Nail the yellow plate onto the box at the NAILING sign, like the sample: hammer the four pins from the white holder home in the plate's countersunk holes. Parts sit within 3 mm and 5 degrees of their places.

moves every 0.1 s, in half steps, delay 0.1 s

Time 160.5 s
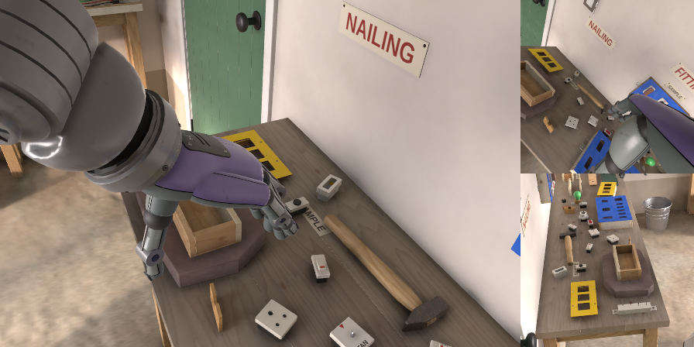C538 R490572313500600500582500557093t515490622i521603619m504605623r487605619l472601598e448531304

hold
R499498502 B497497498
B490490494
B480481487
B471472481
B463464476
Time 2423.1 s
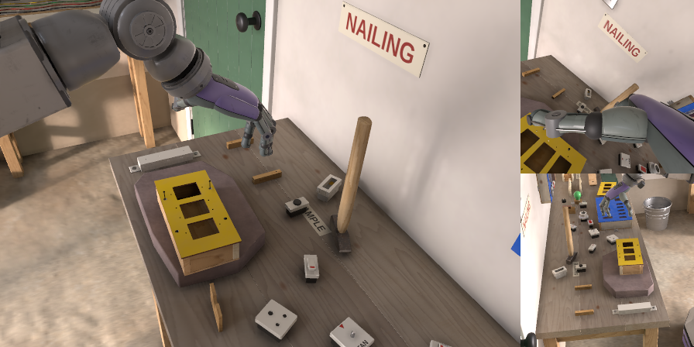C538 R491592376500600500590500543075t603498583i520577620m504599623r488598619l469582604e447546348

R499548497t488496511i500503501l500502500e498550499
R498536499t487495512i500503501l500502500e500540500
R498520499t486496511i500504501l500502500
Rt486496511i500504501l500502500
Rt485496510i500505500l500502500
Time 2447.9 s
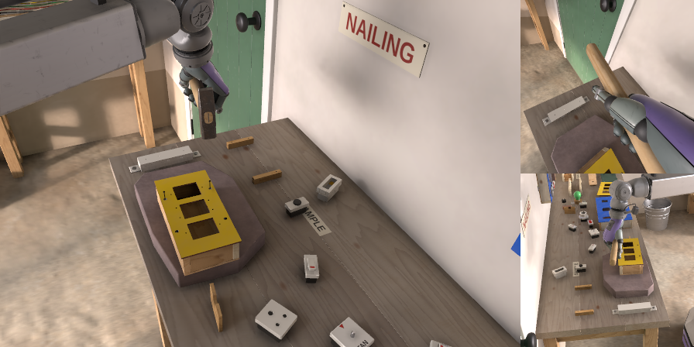C538 R468606422462591483559538572000t578584583i522534569m505534573r489532573l473534567e455552390

R499570497
R499350497r500499496
R497304493i500500496r500499495l500500498
R496424495
R500620500497500501500l500500498
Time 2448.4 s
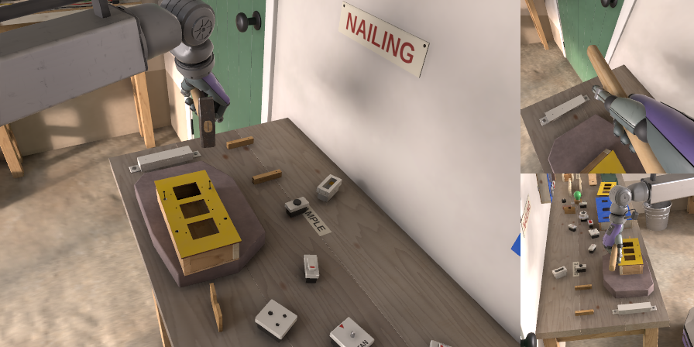C538 R468606422462591483559537572000t578584582i522534569m505534573r489532573l473534566e455552390

R502714501i500500496
R499568497m500500495l500500498
R501346496
R497300493
R496424495
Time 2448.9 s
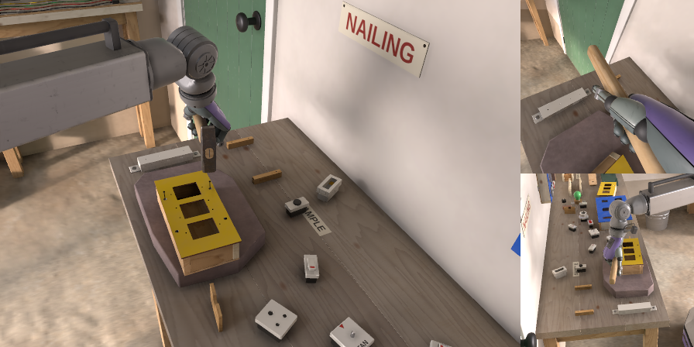C538 R468617423462591483558538572000t578584582i522534568m505534573r489532573l473534565e456561391

R500620500i500500496
R503716499l500500498
R499566497
R499344497
R497304493
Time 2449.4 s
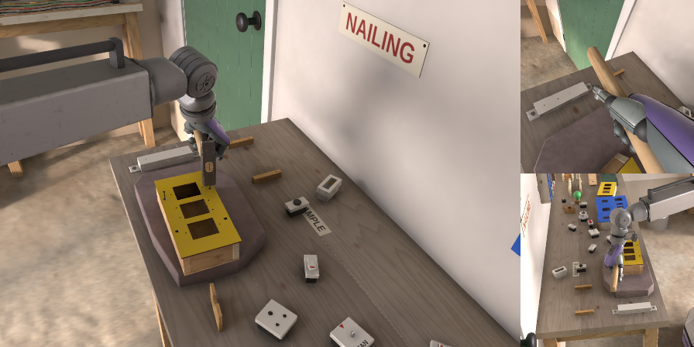C538 R468629423461590482558539571000t578585582i522534568m506534573r489532573l473534565e456572391

R497404493
Rl500500498
hold
hold
hold
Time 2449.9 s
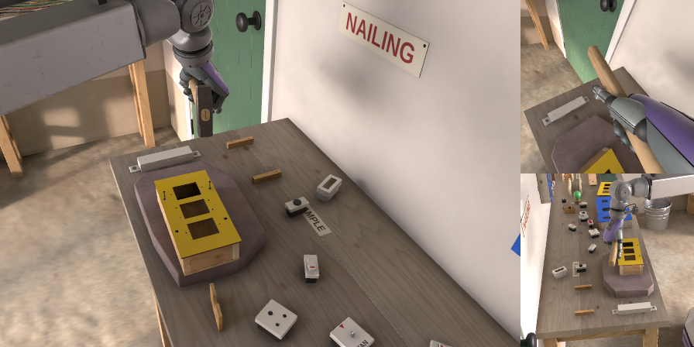C538 R468605422462591483559538571000t578585582i522534568m506534572r489532573l473534564e455551391

hold
R500496500500498500500
R500498500503498502500
R500498500504496505500
R499498497
R498496499502498501500
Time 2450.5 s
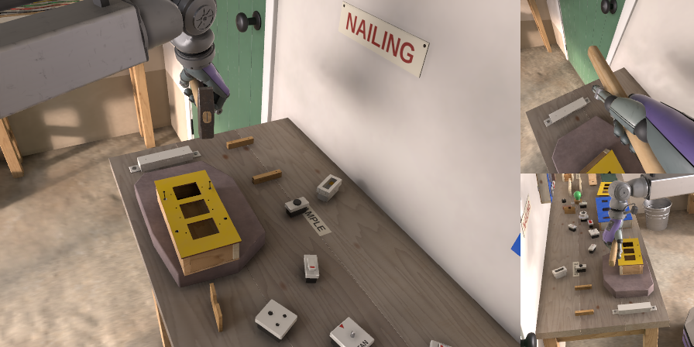C538 R468605423460590484557538573000t578585582i522534568m506534572r489532573l473534564e457552390

R498518499
R501632498
R499716497
R499570497i500500496
R499348497
